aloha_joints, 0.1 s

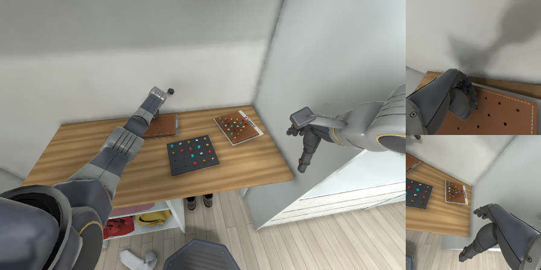R joints 57 94 -56 127 79 -100 64, 389 -182 297, 0 0 -100, 100 2 0, 96, tips 15 -12 123, 21 106 124, 4 106 125, -13 107 122, -28 104 102. L joints 18 68 -41 18 3 -63 68, 702 419 22, 2 1 -100, -45 -89 -2, 0, tips 18 -41 103, 20 -52 105, 7 -43 67, -10 -40 59, -21 -39 54. Torso joints 560. Base. Camera 107 13 619, 65 13 -75, 19 -98 0
[0.312, 1.184, -0.722, 0.317, 0.058, -1.108, 1.193, 0.00, 0.018, -0.041, 0.103, 0.020, -0.052, 0.105, 0.007, -0.043, 0.067, -0.010, -0.040, 0.059, -0.021, -0.039, 0.054, 1.003, 1.645, -0.976, 2.218, 1.386, -1.751, 1.123, 1.00, 0.015, -0.012, 0.123, 0.021, 0.106, 0.124, 0.004, 0.106, 0.125, -0.013, 0.107, 0.122, -0.028, 0.104, 0.102, 0.560, 0.000, 0.000, 0.000]

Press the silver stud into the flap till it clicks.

[0.333, 1.185, -0.736, 0.373, 0.079, -1.164, 1.178, 0.11, 0.017, -0.028, 0.107, 0.018, -0.066, 0.108, 0.006, -0.043, 0.073, -0.010, -0.040, 0.065, -0.021, -0.039, 0.058, 1.011, 1.644, -0.966, 2.223, 1.393, -1.754, 1.122, 1.00, 0.015, -0.012, 0.123, 0.021, 0.106, 0.124, 0.004, 0.106, 0.125, -0.013, 0.107, 0.122, -0.028, 0.104, 0.102, 0.560, 0.000, 0.000, 0.000]
